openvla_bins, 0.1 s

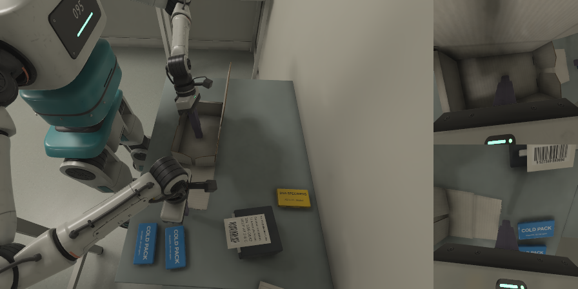R -97 201 668, 0 54 84, -12 84 -54, 0. L -67 -38 840, 20 81 55, -16 58 -80, 0. Base. Camera 703, 0 -54 -84

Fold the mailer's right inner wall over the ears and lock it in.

127 130 134 128 128 128 0 128 128 128 128 128 128 0 128 128 128
